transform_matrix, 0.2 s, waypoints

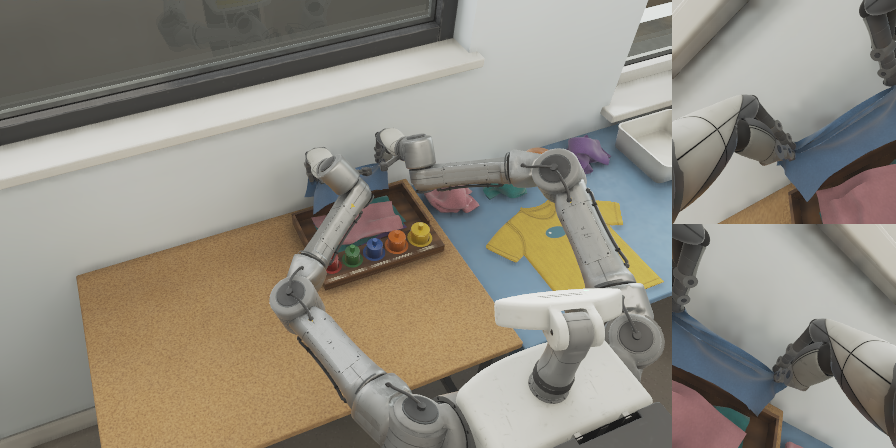R 895 -74 181, 33 0 -94, 94 0 33, 0, tips 17 43 135, 25 53 135, 8 52 136, -11 51 131. L 896 108 179, 33 0 -94, -94 -1 -33, 0, tips 17 -40 136, 25 -51 135, 5 -51 135, -12 -51 131. Base. Camera -303 525 1338, 64 -24 -73, -37 -93 -2
right matrix: -0.005 0.943 0.333 0.895 1.000 0.004 0.004 -0.074 0.003 0.333 -0.943 0.181; gripper: 0.000; thumb: 0.017 0.043 0.135; index: 0.025 0.053 0.135; middle: 0.008 0.052 0.136; ring: -0.011 0.051 0.131
left matrix: 0.007 -0.943 0.331 0.896 -1.000 -0.007 0.000 0.108 0.002 -0.331 -0.944 0.179; gripper: 0.000; thumb: 0.017 -0.040 0.136; index: 0.025 -0.051 0.135; middle: 0.005 -0.051 0.135; ring: -0.012 -0.051 0.131
base: 0.000 0.000 0.000

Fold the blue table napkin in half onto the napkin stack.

right matrix: -0.005 0.924 0.383 0.909 1.000 0.005 0.000 -0.074 -0.002 0.383 -0.924 0.177; thumb: 0.023 0.086 0.110; index: 0.019 0.030 0.124; middle: 0.006 0.039 0.127
left matrix: 0.007 -0.923 0.385 0.910 -1.000 -0.006 0.004 0.109 -0.001 -0.385 -0.923 0.175; thumb: 0.024 -0.089 0.110; index: 0.018 -0.029 0.123; middle: 0.005 -0.039 0.128
